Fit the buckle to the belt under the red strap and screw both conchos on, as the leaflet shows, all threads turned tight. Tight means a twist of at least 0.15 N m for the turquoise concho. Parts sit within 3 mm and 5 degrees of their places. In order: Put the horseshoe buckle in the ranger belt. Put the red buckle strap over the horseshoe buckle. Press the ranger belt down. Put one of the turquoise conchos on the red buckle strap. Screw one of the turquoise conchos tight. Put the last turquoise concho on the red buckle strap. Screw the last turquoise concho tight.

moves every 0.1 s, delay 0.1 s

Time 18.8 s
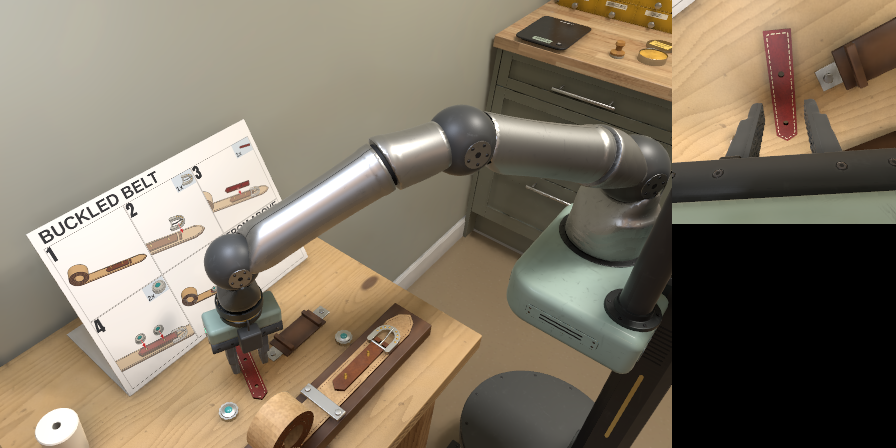C541 R463700390500600500590500543037e543613425

R500512500
R500509500
R500507500
hold
hold
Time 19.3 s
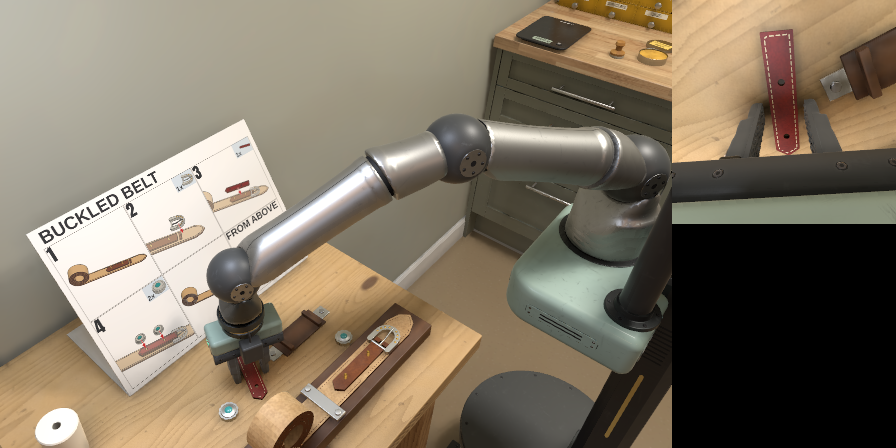C541 R463706390500600500590500543037e542617424

R500500500500500500463
hold
hold
hold
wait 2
R500493500
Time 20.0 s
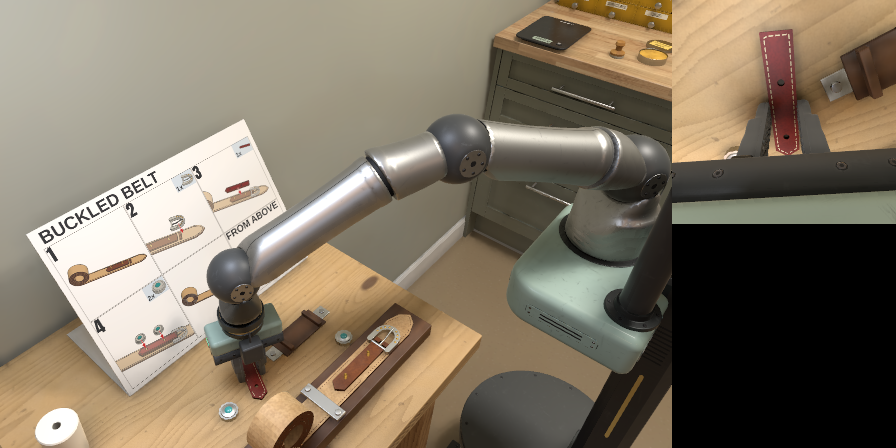C541 R463706390500600500590500543024e542617424

R502485500500502500500
R512481499500513500500
R524481498500525500500
R534481498500533500500
R539482497500537499500
